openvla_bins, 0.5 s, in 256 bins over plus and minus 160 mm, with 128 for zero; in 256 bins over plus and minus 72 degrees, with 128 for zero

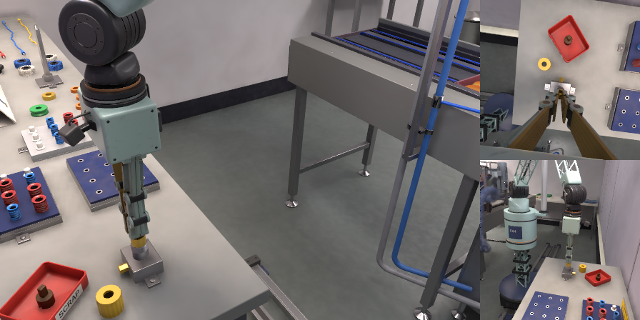R -181 109 747, -1 84 54, -54 -46 71, 7. Camera 601, 1 -84 -54

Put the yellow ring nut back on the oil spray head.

128 128 128 128 128 128 40
